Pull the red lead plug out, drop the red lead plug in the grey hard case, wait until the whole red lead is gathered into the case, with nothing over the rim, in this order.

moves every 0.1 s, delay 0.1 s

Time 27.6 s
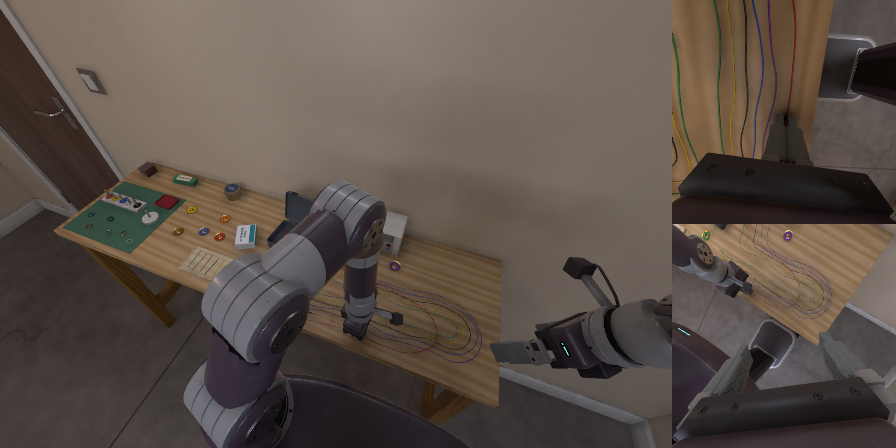C549 R575626295475593529593514535094e550534237 L515702329506600497451500413005e503577320 E521548

hold
hold
L499498500
L498489502502501499500
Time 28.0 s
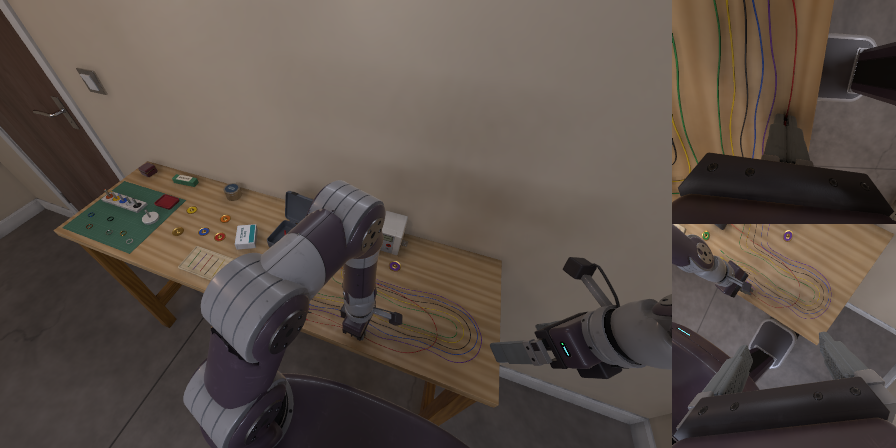C549 R575626295475593529593514535094e550534237 L515702329506600497451500413005e503577320 E521548

L497478505505502498500
L494465508507502497500
L492456510509502496500
L491451513510503496500
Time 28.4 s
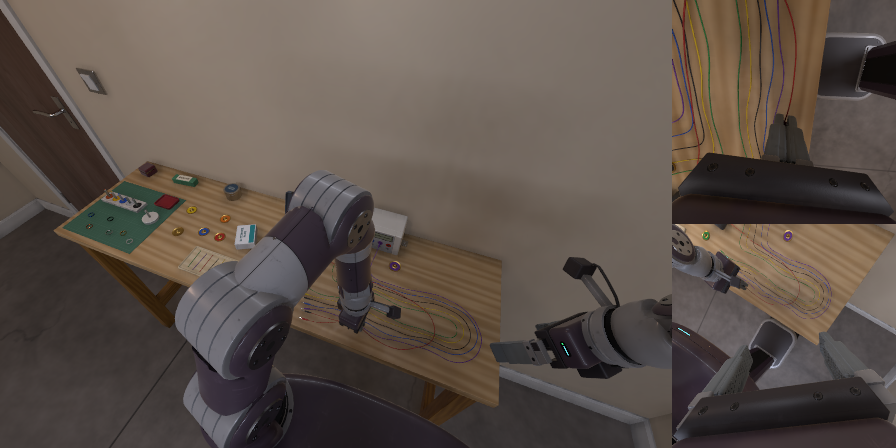C549 R575626295475593529593514535094e550534237 L513688333511599507449512415005e494564313 E521548

L490450514510503496500
L489451517508500497500
L488453518506497499500
L488460517504495500500
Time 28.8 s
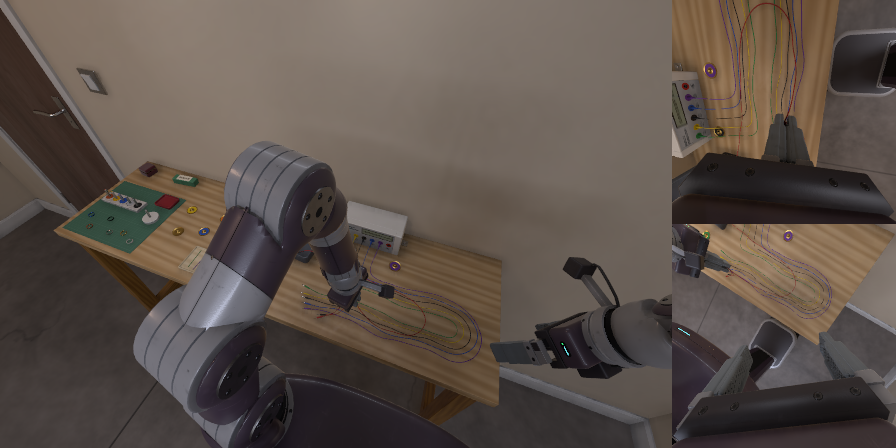C549 R575626295475593529593514535094e550534237 L509666340516597520450525417005e485547305 E521548

L489469516503495500500
L489471516503495500500
L486464518503494500500
L483458520504493500500
